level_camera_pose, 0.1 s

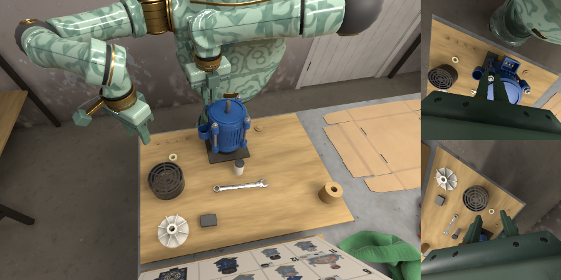R -191 449 342, 1 100 0, -83 0 55, 40. L -14 467 489, -1 100 0, 94 1 35, 12. Base. Camera 1483, -2 81 59, 100 2 0
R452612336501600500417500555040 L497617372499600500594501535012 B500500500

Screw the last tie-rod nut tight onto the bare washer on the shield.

L497617372499600499599501486000
